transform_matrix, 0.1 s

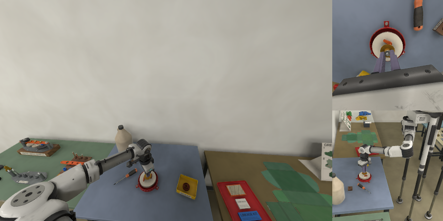R 659 110 86, 0 0 -100, 81 58 0, 14. Base. Camera 261 -1 746, 87 -1 -49, -1 -100 0
matrix: -0.581 0.814 0.000 0.659 0.814 0.581 -0.001 0.110 -0.001 -0.001 -1.000 0.086; gripper: 0.014
base: 0.000 0.000 0.000

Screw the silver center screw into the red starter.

matrix: -0.580 0.815 0.000 0.659 0.815 0.580 -0.001 0.110 -0.001 -0.001 -1.000 0.086; gripper: 0.000
